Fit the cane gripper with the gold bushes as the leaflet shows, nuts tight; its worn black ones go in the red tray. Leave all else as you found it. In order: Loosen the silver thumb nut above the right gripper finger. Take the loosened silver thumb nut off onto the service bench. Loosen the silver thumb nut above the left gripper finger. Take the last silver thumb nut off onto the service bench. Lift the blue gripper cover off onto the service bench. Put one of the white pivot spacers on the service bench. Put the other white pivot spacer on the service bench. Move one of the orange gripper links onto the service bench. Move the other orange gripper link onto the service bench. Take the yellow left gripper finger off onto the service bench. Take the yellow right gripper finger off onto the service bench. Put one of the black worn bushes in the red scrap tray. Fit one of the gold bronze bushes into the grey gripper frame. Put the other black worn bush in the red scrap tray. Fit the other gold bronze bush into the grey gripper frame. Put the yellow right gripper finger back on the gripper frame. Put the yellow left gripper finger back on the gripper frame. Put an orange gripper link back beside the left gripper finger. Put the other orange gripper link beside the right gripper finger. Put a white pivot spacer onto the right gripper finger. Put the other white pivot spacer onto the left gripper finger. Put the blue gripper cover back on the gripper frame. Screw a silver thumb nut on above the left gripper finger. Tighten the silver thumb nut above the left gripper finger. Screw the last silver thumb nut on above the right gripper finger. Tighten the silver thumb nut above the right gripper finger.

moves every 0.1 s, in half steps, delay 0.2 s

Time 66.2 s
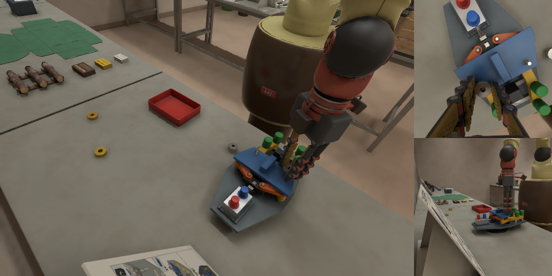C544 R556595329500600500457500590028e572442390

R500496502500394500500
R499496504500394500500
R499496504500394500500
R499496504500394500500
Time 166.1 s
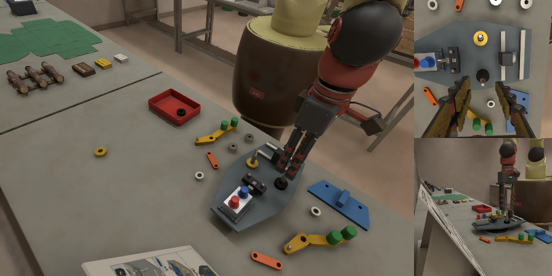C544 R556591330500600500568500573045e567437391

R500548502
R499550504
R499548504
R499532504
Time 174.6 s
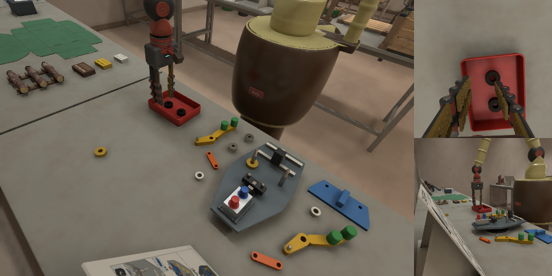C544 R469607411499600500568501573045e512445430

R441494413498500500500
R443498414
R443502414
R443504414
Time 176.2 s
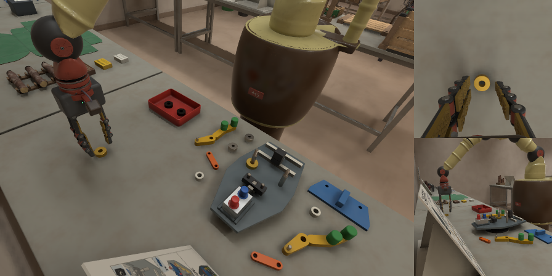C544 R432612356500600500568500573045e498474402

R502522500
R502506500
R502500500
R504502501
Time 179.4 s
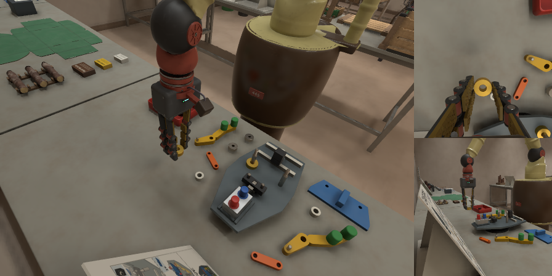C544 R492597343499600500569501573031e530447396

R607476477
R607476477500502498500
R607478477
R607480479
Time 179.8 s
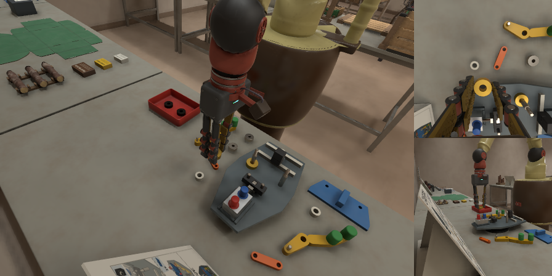C544 R515592338499600500569501572031e544441395

R607482477
R607484477
R601488478
R590496482
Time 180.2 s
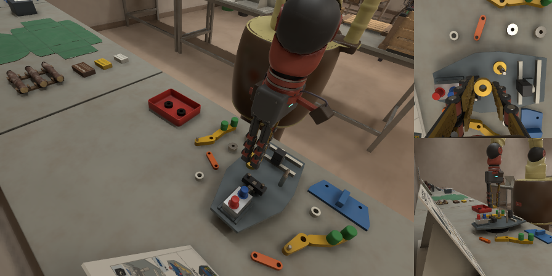C544 R539589333499600500569501572031e557437394

R563504488
R535506494
R512504498
hold
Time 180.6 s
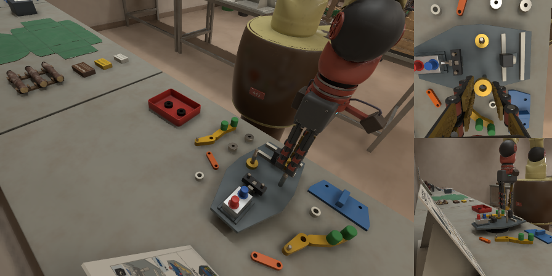C544 R556589330499600500569501572031e567436392

hold
hold
hold
hold
R499496504
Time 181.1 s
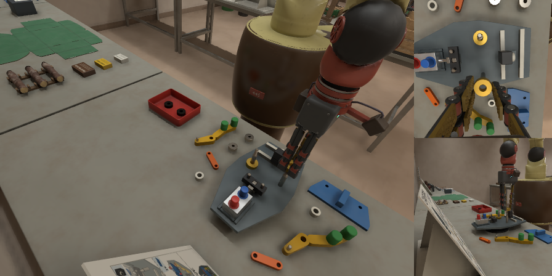C544 R557590329500600500569500572031e567437391

hold
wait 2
R499500504
R499504504
R497510504
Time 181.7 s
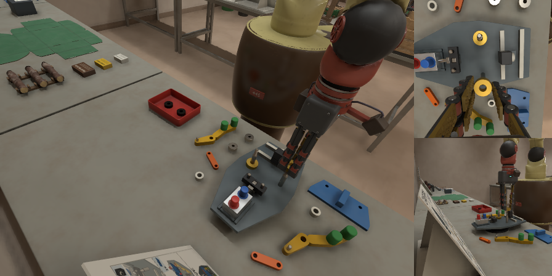C544 R556590329500600500569500572031e567437391

R498514502
R500524502
R502534502
R502540502
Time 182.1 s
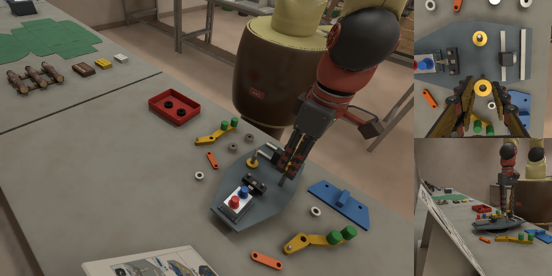C544 R556593330500600500569500572031e567438390

R500540502
R499540504
R499536504
R500524502
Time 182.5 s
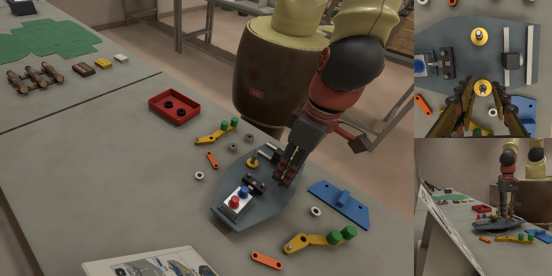C544 R556602329500600500569500572031e566444385

R500512502
hold
hold
R499500504500500500514
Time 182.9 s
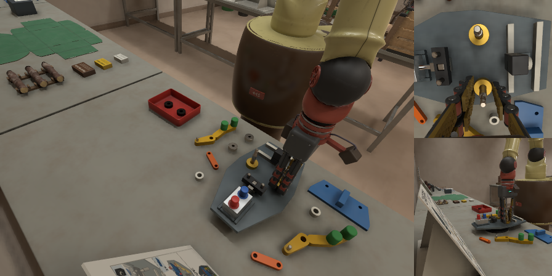C544 R556608329500600500569500572031e566448382

hold
hold
hold
hold
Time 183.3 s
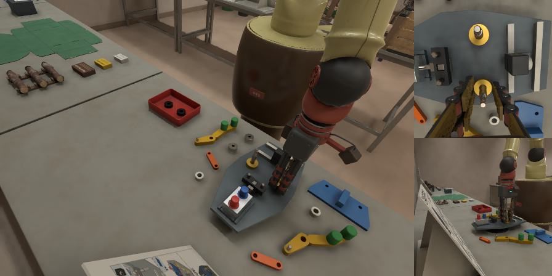C544 R556608329500600500569500572032e565449382

hold
hold
hold
R500484502
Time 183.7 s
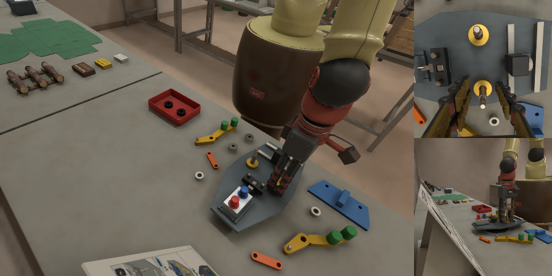C544 R556608330500600500569500572045e565449382

R500470502
R500452502
R500438502
R500432502
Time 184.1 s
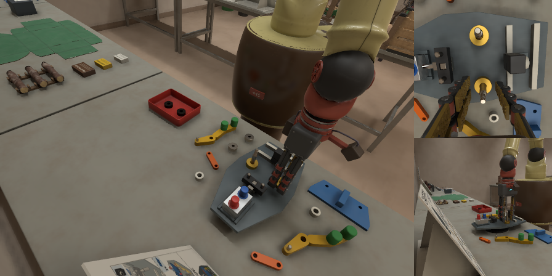C544 R556605330500600500569500572045e566447383

R499436504
R492454509500496500500
R483472517500490500493
R466484533500480500500
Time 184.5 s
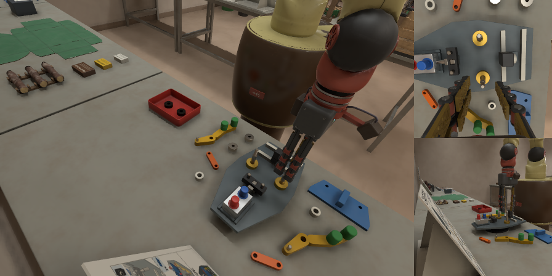C544 R556591330500600499569501572045e567438390

R452486545500472500500
R442488555500466500500
R440492559502464500500
R439498561502464500500
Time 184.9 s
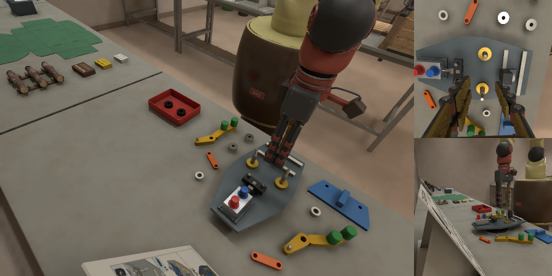C544 R548588337500600499556501583041e564434396

R440502559500464502500
R440506559500462502500
R440508559502462502500
R440512559502464502500
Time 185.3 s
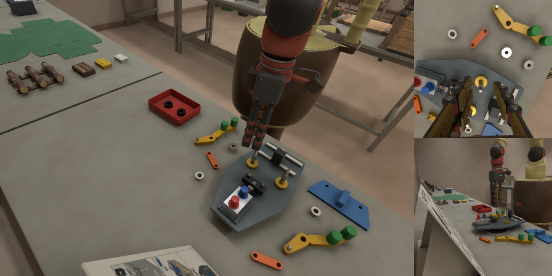C544 R535589349500600499531501595038e557432402

R438516559502464502500
R439522561502462500500
R440530559500462500500
R442544555500466502500
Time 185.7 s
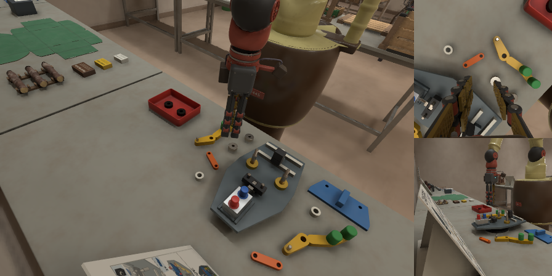C544 R521592361500600500504500600038e549432406

R449554552500470502500
R466556537502478502500
R481546517502488502500
R495526507
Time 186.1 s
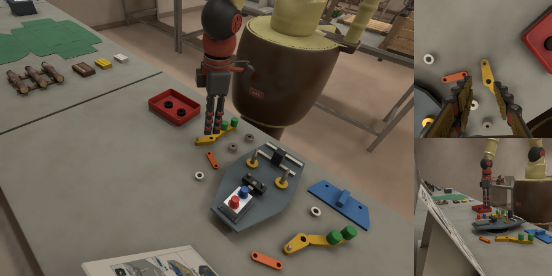C544 R509603373501600499480501598038e538438408

hold
hold
hold
hold
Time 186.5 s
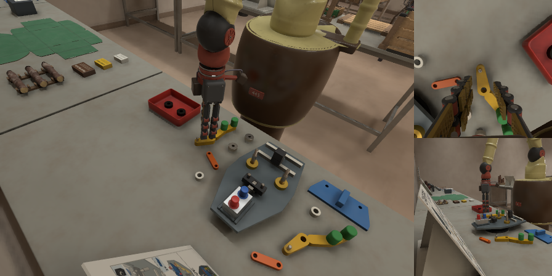C544 R508608374501600500476500597038e534443406

R500514502
R500530502
R500538502
R500536502
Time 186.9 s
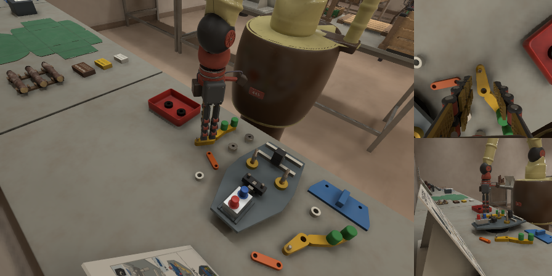C544 R508610374500600500476500597038e534444405

R502526502
R502512502498500502500
hold
hold
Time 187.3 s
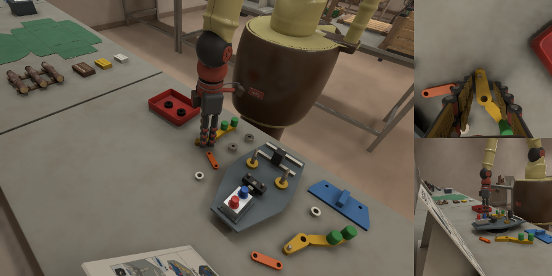C544 R508617373500600500476500597038e531450401

hold
R500498502500500500475
hold
hold
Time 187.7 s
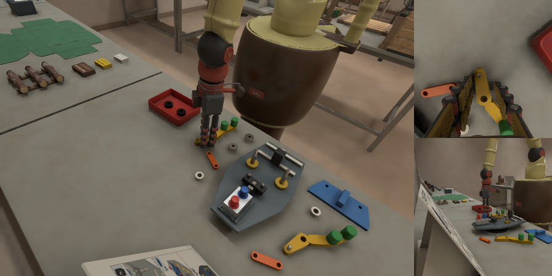C544 R508618374500600500476500597038e531450401

hold
hold
hold
hold
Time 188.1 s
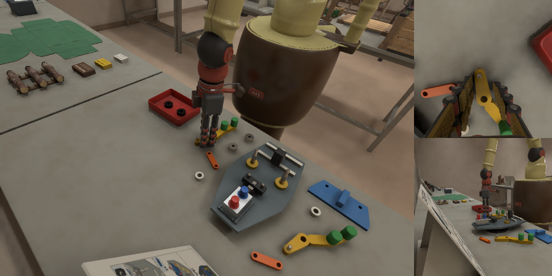C544 R508618374500600500476500597034e531450401

hold
hold
hold
hold
